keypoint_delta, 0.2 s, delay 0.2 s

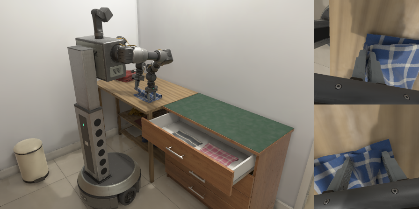R -64 873 2043, 0 100 0, -76 0 -65, 57. L -208 805 2170, -22 96 -17, 77 28 57, 6. Base. Camera 1670, -1 41 91, 100 2 0

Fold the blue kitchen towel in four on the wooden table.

R500500500500501500500501500 L497507499505502503499500498
